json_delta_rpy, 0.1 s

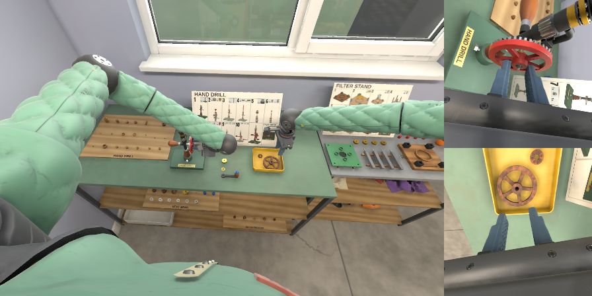R 773 -106 127, 0 0 -100, 93 36 0, 33. L 688 298 145, 24 81 -54, 79 16 59, 23. Base. Camera 141 19 895, 59 16 -79, 25 -97 0

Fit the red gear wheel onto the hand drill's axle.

{"right": {"position": {"x": 0.1, "y": 0.3, "z": 0.0}}, "left": {"position": {"x": -0.2, "y": 1.0, "z": -0.5}, "grip": 0.00}}
